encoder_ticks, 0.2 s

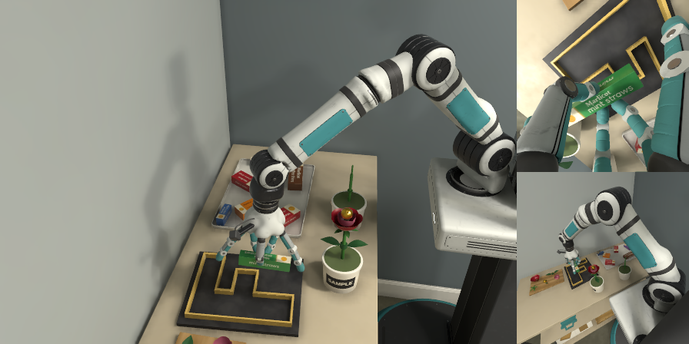R joints -31 35 89 0 51 115, 586 323 170, 8 5 -100, 10 -99 -4, 24, tips 0 -21 147, 99 -32 140, 12 16 147, -11 16 148, -99 -32 140. Torso joints 677. Base. Camera 383 1136 1001, 20 -80 -57, -97 -22 -3
1692,2441,3060,2053,2628,3361,24,0,-21,147,99,-32,140,12,16,147,-11,16,148,-99,-32,140,677,0,0,2048

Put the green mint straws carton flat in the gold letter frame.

1674,2481,3005,2055,2691,3373,9,0,-15,145,99,-32,140,11,12,146,-10,11,146,-100,-32,139,677,0,0,2048
